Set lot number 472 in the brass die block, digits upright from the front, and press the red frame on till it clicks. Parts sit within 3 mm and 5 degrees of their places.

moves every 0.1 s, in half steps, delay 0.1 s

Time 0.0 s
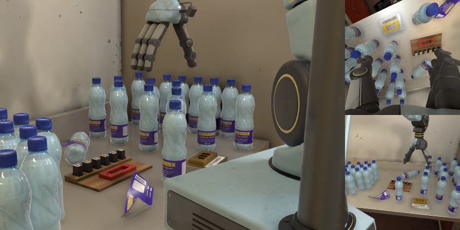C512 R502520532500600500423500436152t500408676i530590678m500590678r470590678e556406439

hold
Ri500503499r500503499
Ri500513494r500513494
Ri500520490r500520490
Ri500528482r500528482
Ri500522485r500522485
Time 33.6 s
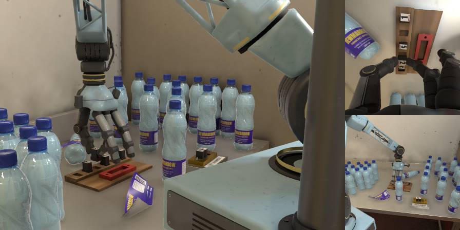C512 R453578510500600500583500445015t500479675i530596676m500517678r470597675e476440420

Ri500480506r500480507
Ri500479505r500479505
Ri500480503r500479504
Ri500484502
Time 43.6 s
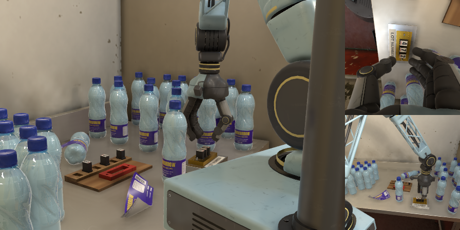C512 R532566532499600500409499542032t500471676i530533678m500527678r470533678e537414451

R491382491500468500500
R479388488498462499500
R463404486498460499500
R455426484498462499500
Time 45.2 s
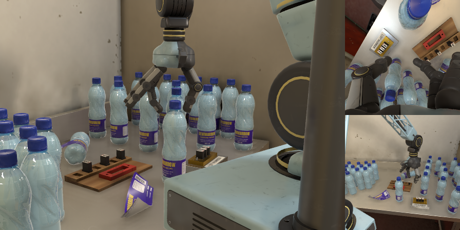C512 R503551519500600500403500475059t500458676i530623658m500541678r470623658e540408437

R397564456501428503500t500487500m500512500e452522524
R397566456501430503500t500487500m500512500e447526526
R401570458498436504500t500487500m500512500e446530533
R412568463499454502500t500487500m500512500
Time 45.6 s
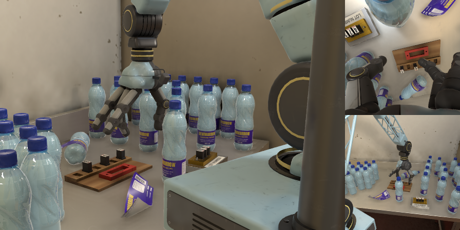C512 R480566509500600499430499428091t500442676i530624657m500557678r470624657e527414444

R426568469499472502500t500487500m500512500
R451560478
R476550489
R495528498501500503500
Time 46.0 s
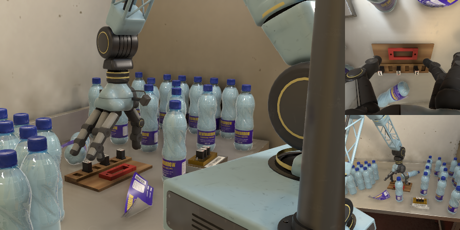C512 R469577505500600499440499420113t500431676i530624657m500567678r470624657e519419448

hold
hold
hold
hold
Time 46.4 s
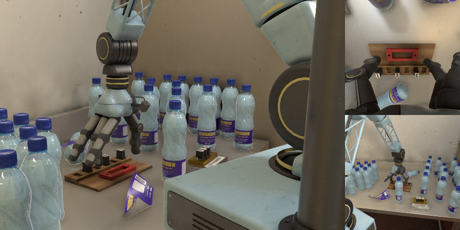C512 R469580505499600499440499420115t500429676i530624657m500568678r470624657e518420450

R500514500
R499526502500502500500
R499534502
R499532502
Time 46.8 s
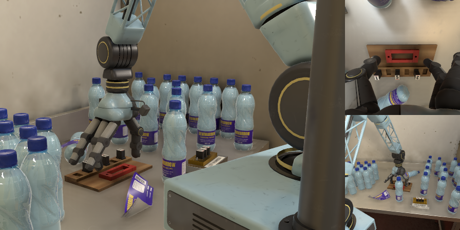C512 R469584505499600499439499420115t500429676i530624657m500568678r470624657e516423452

R501528498
R500522500
R500516500
R502510501
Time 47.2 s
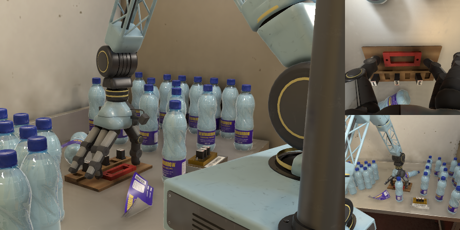C512 R469588505499600499439499420115t500429676i530624657m500568678r470624657e514424454

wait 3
Rt500505500m500497500
Rt500506500m500496500
Rm500496500
Rm500496500
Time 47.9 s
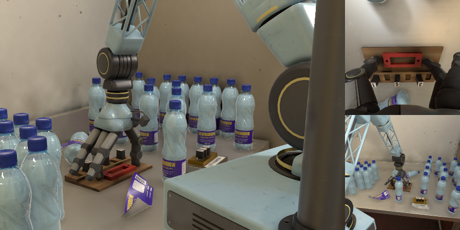C512 R469589505499600499439499420110t500432676i530624657m500566678r470624657e513425455

Rt500503500m500496500
Rm500496500
Rt500503500m500495500
Rt500504500m500495500
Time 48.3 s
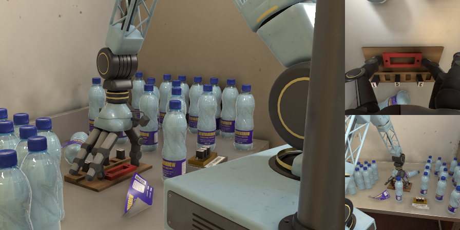C512 R469589505499600499439499420104t500434676i530624657m500562678r470624657e513425455

Rt500504500m500495500
Rt500501500m500499500
Rt500506500i500497502m500490500r500497503
Rt500513500i500493506m500479499r500493506
Rt500518500i500493506m500472498
Rt500518500i500492506r500492506
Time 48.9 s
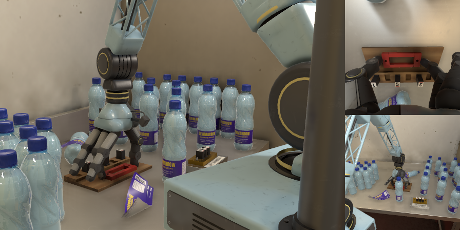C512 R469589505499600499439499420099t500436676i530620660m500558678r470621660e513425455

R500488500t500520500i500492506m500471497r500492506
R500466500i500492506m500472497r500492506
R502434501i500492505r500492505
R505408502i500492505r500492505
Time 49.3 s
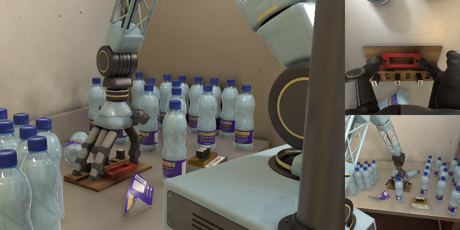C512 R469586505499600499439499420097t500436676i530613666m500557678r470613666e515424454

R511392505i500492505r500492505
R518388508498498499500i500492505r500492505e552456447
R528390510i500492504r500492505
R537394514498496499500
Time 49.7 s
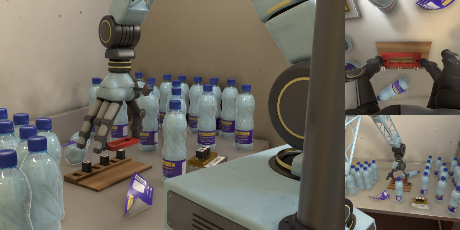C512 R471566506499600499440499420097t500436676i530603672m500557678r470603672e525415444

R551402518
R563408526500496500500i500496502r500499500
R575420529
R584430533501496498500
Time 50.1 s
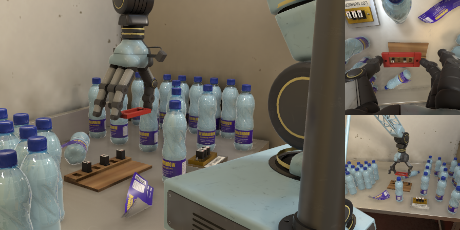C512 R482544510498600499442498419097t500436676i530596676m500557678r470598676e540407433

R591444536499496497500r500498500
R597454539498496499500
R601470539r500497501
R605488540500498500500
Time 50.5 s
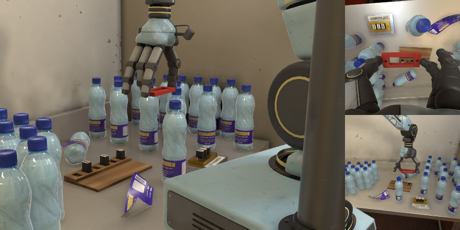C512 R501533517498600499444498417098t500436676i530594677m500557678r470596676e548404430

R599516538501496498500
R591546536501496498500
R575574529501496498500
R557592523
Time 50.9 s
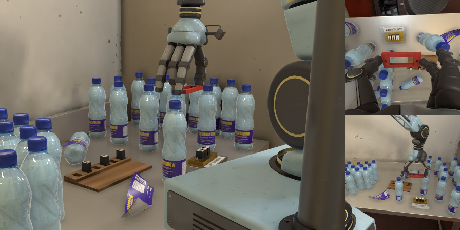C512 R520538525499600499446498416098t500436676i530594677m500557678r470595676e550406435

R540604513501498498500
R526610510501498498500
R517608506e472530568
R509602504e471532566
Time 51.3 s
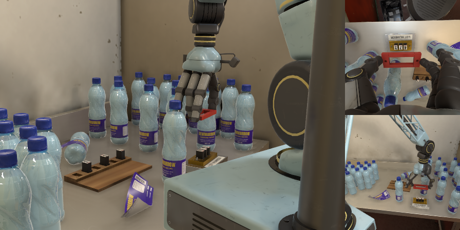C512 R528559528499600498448498415098t500436676i530594677m500557678r470594676e546411449

R504586500e477530556
R503568499e485526544
R501542498e492516527
R498518499e496506514
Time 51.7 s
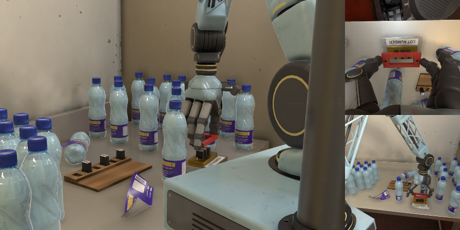C512 R529575528500600498448499415098t500436676i530594677m500557678r470594676e543416458

Re499500502
R500498500
hold
hold
R498500499497498501500
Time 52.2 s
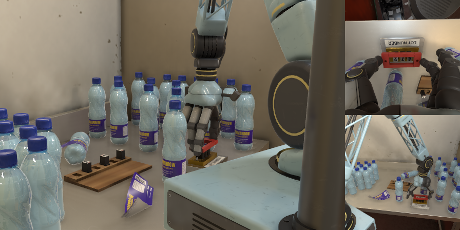C512 R529576528500600499448499415098t500436676i530594677m500557678r470594676e543416458

R496500498495496502500
R496504498
R498508499
R500512500
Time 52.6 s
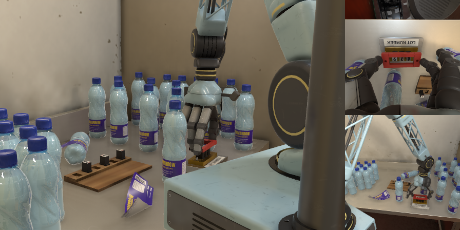C512 R528577528499600496449496414098t500436676i530594677m500557678r470594676e543417459

R502512501
R502512501
R501512498
R501512498
